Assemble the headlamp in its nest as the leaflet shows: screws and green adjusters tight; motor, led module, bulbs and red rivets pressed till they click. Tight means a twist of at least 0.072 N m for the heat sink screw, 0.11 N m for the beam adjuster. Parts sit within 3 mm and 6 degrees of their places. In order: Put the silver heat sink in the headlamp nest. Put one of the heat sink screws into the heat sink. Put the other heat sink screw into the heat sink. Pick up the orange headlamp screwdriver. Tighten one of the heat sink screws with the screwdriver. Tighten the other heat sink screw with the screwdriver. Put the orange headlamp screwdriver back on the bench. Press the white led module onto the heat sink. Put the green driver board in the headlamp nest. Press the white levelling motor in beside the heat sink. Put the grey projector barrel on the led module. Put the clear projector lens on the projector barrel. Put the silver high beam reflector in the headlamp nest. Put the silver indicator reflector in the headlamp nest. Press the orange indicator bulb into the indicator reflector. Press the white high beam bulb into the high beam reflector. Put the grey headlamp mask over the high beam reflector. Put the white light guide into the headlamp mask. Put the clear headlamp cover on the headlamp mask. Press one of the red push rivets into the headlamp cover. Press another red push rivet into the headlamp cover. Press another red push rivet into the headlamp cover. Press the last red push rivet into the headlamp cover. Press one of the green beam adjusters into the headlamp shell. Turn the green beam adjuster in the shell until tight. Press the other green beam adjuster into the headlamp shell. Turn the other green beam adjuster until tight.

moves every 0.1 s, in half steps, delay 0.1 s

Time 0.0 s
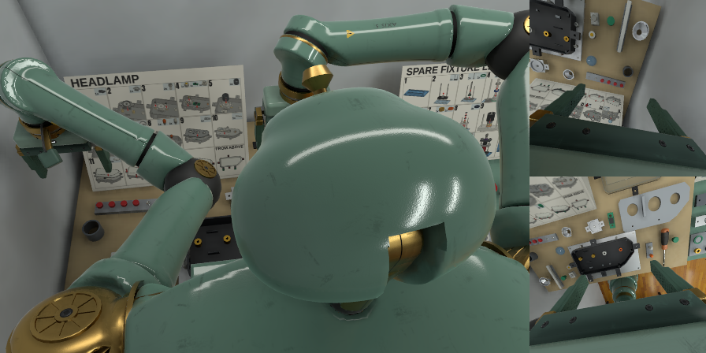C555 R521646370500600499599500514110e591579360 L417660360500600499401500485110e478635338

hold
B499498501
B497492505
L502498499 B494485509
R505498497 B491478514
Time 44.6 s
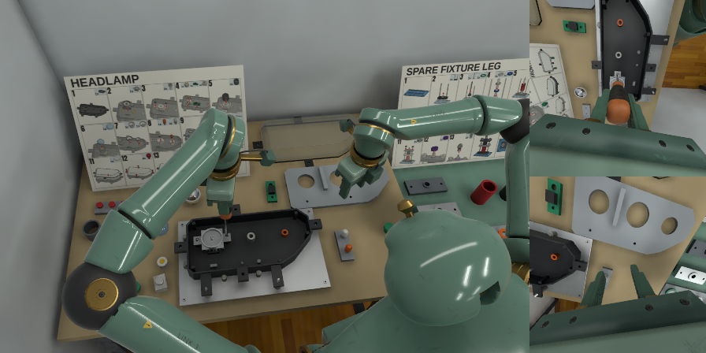C555 R562697379500600500580500561045e634636381 L489678356501600501484501401029e453631292

L499500498499614502500
L498500499499616502500
L498500499499606502500
L498500499499566502500
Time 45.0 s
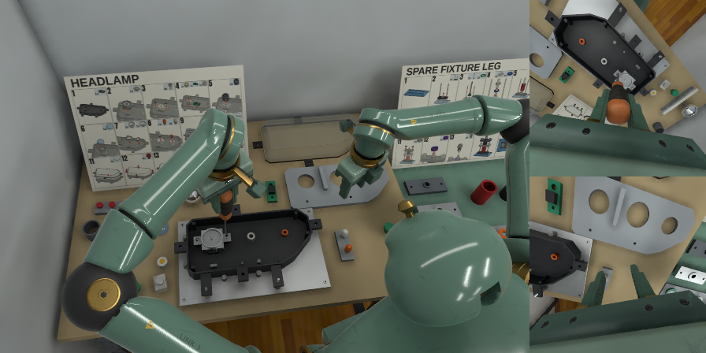C555 R562697379500600500580500561045e634636381 L489678355501600500415501448029e454629292

hold
hold
hold
L500494500
L500488500501492502500
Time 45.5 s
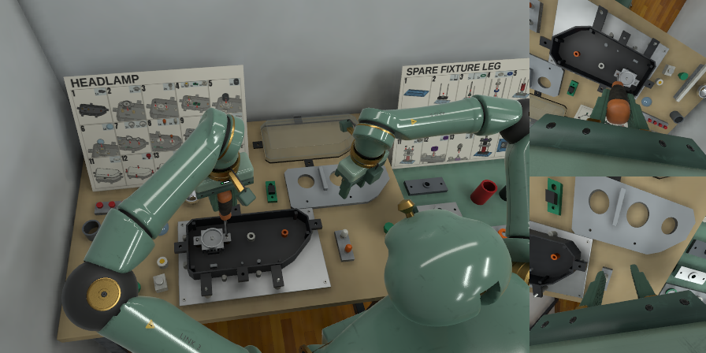C555 R562697379500600500579500561045e634636381 L489678355501600500406501465029e454629292

L500488500501452502500
L502494499502408501500
L502498499502388501500
L501500498500382500500
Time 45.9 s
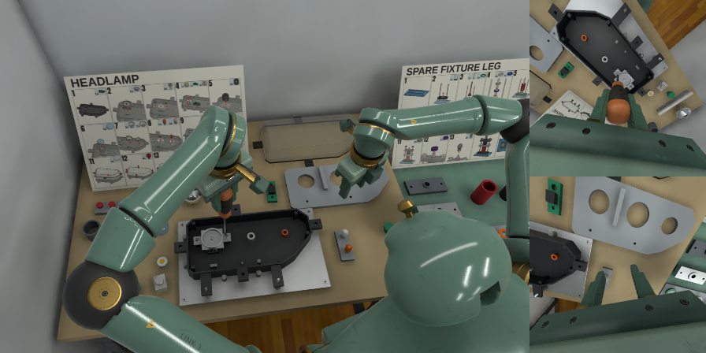C555 R562697379500600500579500561045e634636381 L489677356499600500441500420029e454629292

L502500499501382498500
L502498499502382501500
L502498499502384501500
L502498499502382501500e500500500
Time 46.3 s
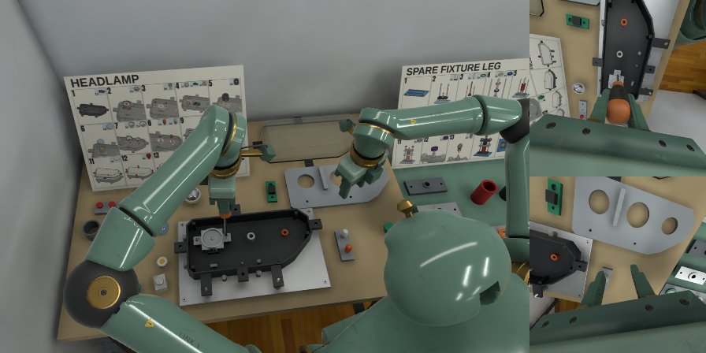C555 R562697379500600500579500561045e634636381 L489677356499600500515500401029e454630293

L500500500502380501500
L500498500502382501500
L500498500500382500500
L500498500500382500500
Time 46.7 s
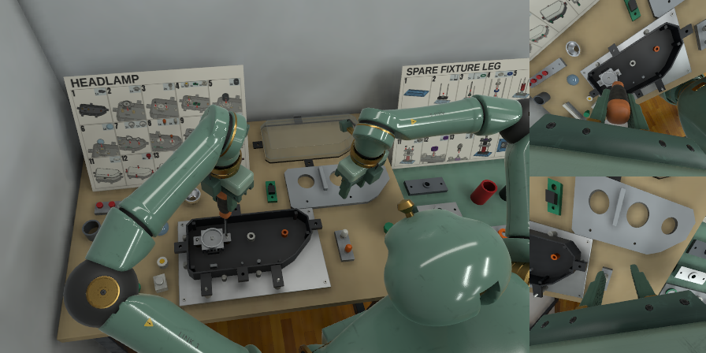C555 R562697379500600500580500561045e634636381 L489677356500600500586500449029e454631293

L502498501502382501500
L500500500502382501500
L501500498500382500500
L500498500500382500500e499502502
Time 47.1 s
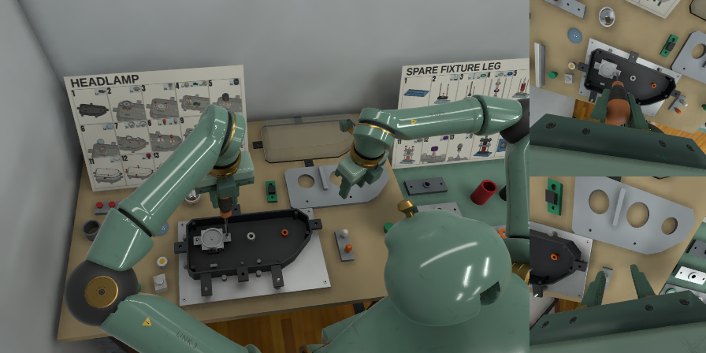C555 R562697379500600500579500561045e634636381 L489677356500600500593500536029e453633294

L500498500500382500500
L501498498501382502500
L499500498499382502500
L499498498500382500500
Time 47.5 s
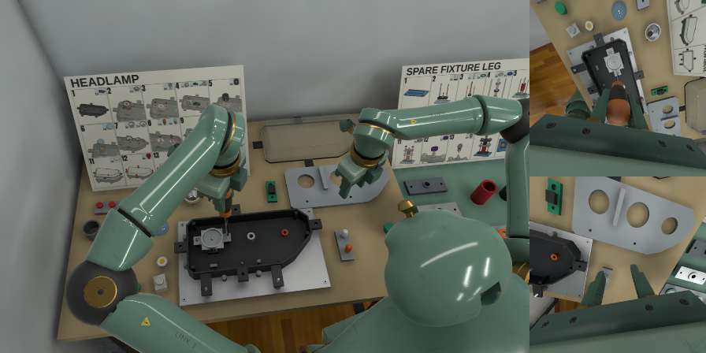C555 R562697379500600500580500561045e634636381 L489677356500600500530500595029e452634295

L501498498502382501500
L501500498502392501500
L501508498500432500500
L501514498500484500500
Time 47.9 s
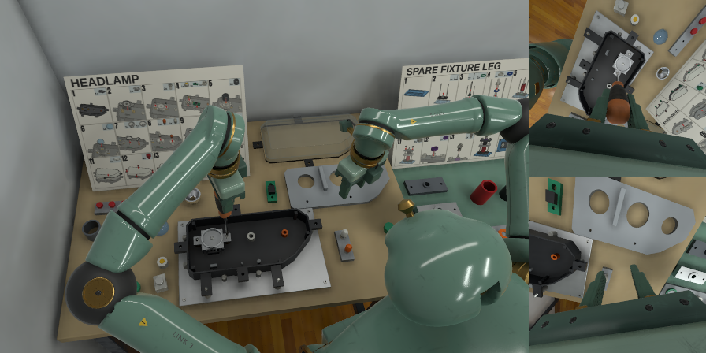C555 R562697379500600500579500561045e634636381 L489677356500600500451500587029e451637295

L500510500500546500500
L502506501499594498500
L502506501499616498500
L502506501499622498500
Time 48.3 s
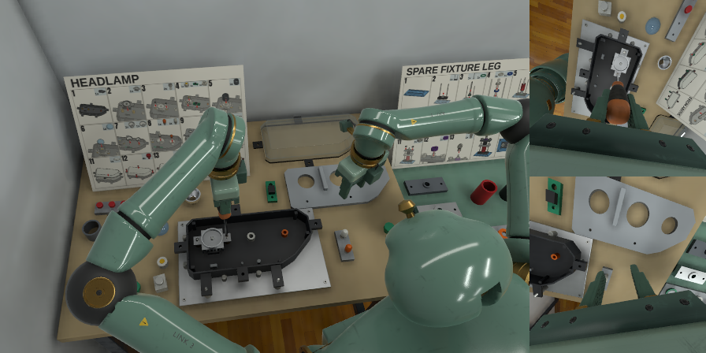C555 R562697379500600500579500561045e634636381 L489678356500600500491500600029e451637295

L502506499499622498500
L502506499499620498500
L502506499499620498500
L502506499497620497500
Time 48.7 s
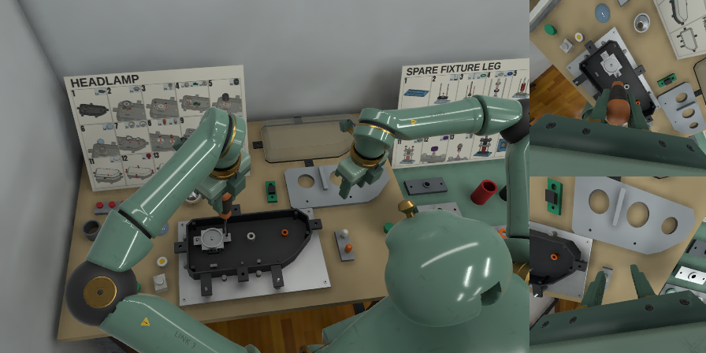C555 R562697379500600500579500561045e634636381 L489678356500600500579500561029e452635294

L503506497496620499500
L503504497496622499500
L501504496497622497500
L499506496497620497500
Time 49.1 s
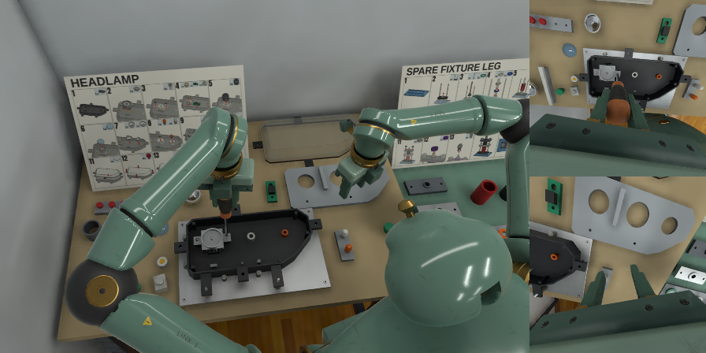C555 R562697379500600500580500561045e634636381 L489678356499600500599501487029e453633294

L499506496496618499500
L501506496498620499500
L499504496498620501500
L499504496498620501500
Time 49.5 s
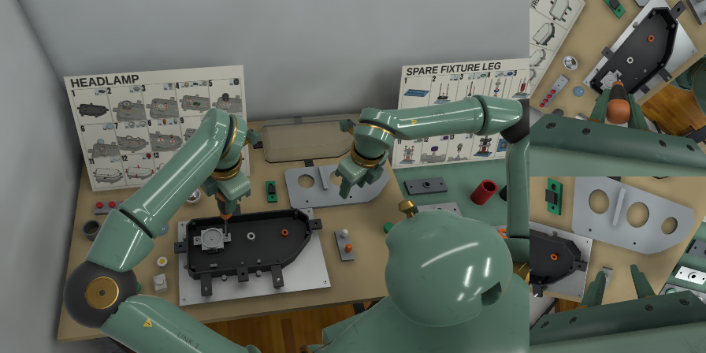C555 R562697379500600500580500561045e634636381 L489678356500600501542501409029e453632293

L499504498496620501500e506488495
L499504498498622501500
L497504497498622501500
L496504499498622499500
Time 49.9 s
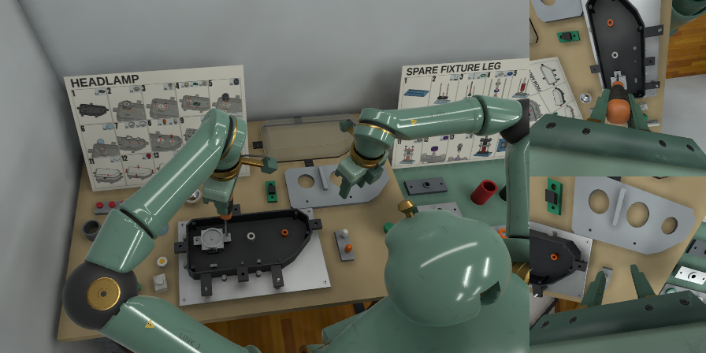C555 R562697379500600500580500561045e634637381 L489678355500600501466500406029e454630292

L496504499498620501500
L498504499499612502500
L498504499499572502500
hold
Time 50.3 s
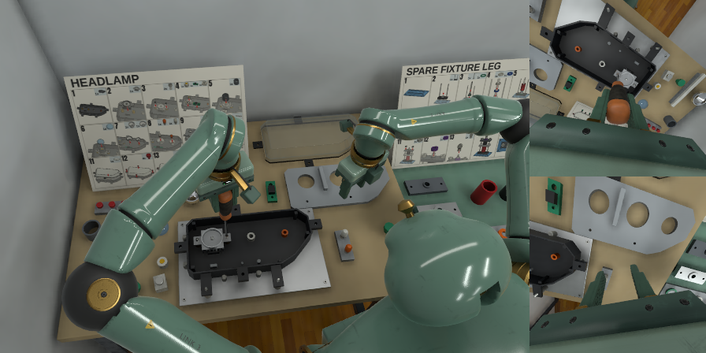C555 R562697379500600500579500561045e634636381 L489678355500600500408500461029e454630292

hold
L498504499500502500500
hold
hold
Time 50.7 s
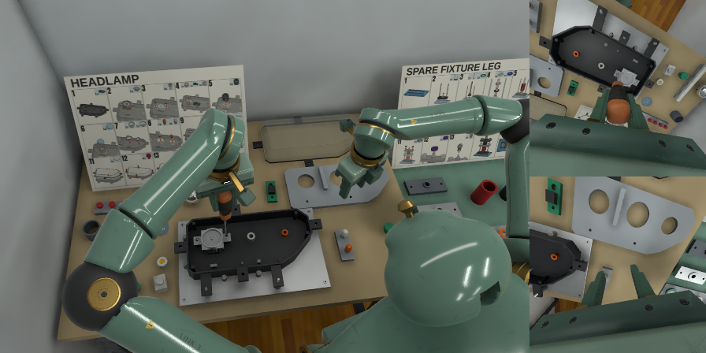C555 R562697379500600500580500561045e634636381 L489678355500600500406500465029e454630292

L500496500
L500490500499492502500
L501488498501452502500
L502492499502406501500
L502498499502384501500
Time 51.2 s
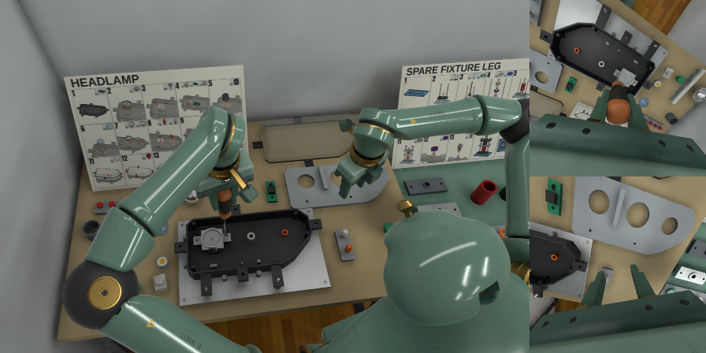C555 R562697379500600500580500561045e634636381 L489677356499600500412500452029e454629292

L501500498500384500500e500500500
L502498499502384501500
L502498499502380501500
L502500499502382501500
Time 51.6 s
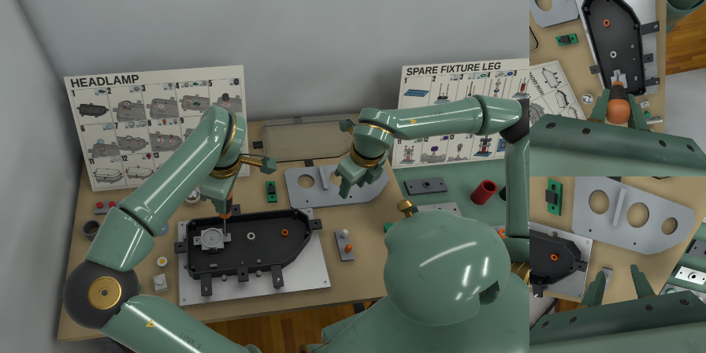C555 R562697379500600500579500561045e634636381 L489677356499600500481500402029e454629292

L500500500502382501500
L500498500502382501500
L500498500502384501500
L500498500500382500500e499502502
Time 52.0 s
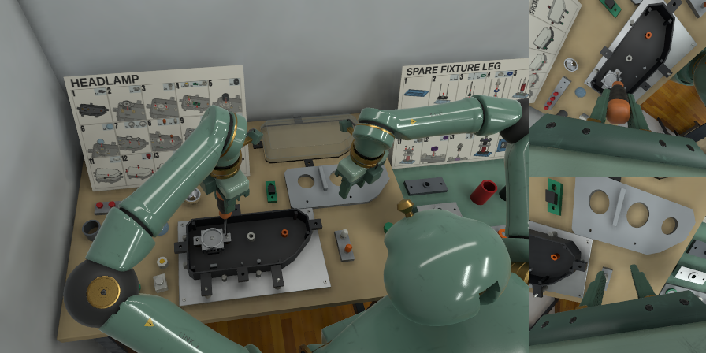C555 R562697379500600500579500561045e634636381 L489677356499600500565500424029e454631293

L502498501500382500500
L502498501502382501500
L500500500502382501500
L498500499502380501500
